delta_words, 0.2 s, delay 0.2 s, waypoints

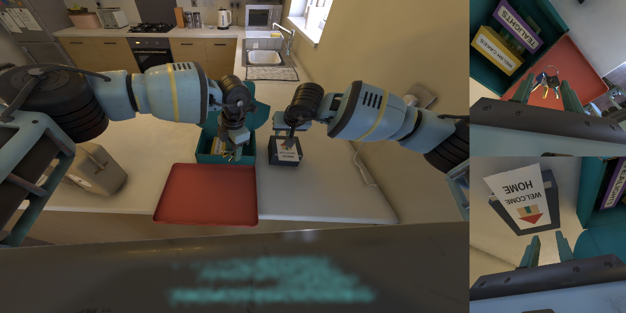R 183 389 462, 2 87 49, -100 0 5, 30. L -6 394 366, -1 100 2, 51 2 -86, 50. Base. Head -3 49. Camera 525, 0 75 66, 100 0 0

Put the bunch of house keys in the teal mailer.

R right 0 tipaway 0 L left 16 down 3 away 27 cw 32 close 5 B500500500
